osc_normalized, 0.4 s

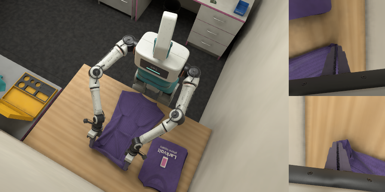R 717 -165 851, 55 0 -83, -83 0 -55, 3. L 736 130 855, 55 0 -84, 84 0 55, 6. Base. Camera 883 213 2456, -39 -13 -91, -47 88 8

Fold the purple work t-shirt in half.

[0.115, 0.004, -0.123, -0.006, -0.057, 0.003, 0.95, 0.135, -0.001, -0.133, -0.003, -0.060, -0.002, 0.92, 0.000, 0.000, 0.000]
